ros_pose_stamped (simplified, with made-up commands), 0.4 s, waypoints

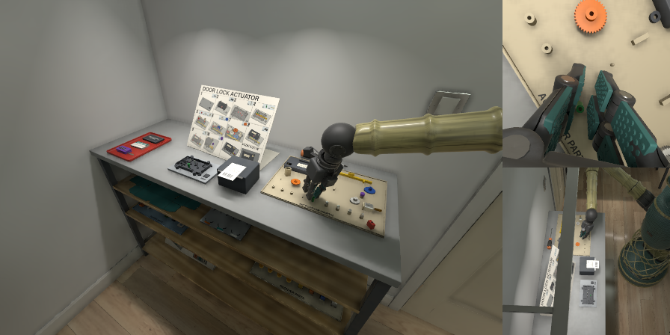R 633 -308 39, 31 2 -95, 10 -99 1, 15. Base. Camera 138 -16 489, 82 -14 -55, -17 -98 0
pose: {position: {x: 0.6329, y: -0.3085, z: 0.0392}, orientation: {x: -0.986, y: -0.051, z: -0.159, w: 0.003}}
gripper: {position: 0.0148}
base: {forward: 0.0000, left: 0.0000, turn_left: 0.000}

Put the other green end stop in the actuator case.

pose: {position: {x: 0.6325, y: -0.3086, z: 0.0415}, orientation: {x: -0.986, y: -0.051, z: -0.159, w: 0.003}}
gripper: {position: 0.0000}
base: {forward: -0.0001, left: 0.0000, turn_left: 0.000}
